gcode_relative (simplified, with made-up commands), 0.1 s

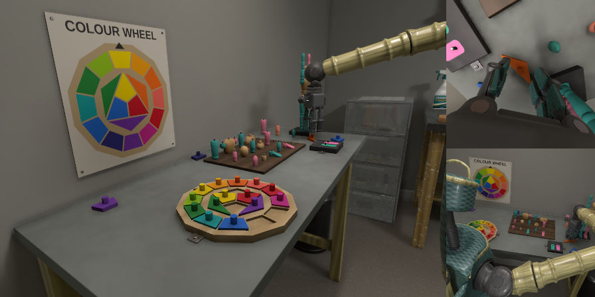R 785 -384 58, 0 0 -100, 93 -36 0, 50. Base. Camera 62 571 297, 80 -53 -27, -56 -83 -4

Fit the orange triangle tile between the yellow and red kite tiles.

G91 G1 X0.0 Y0.0 Z-5.1 A0.0 B0.0 C0.0 S25.0
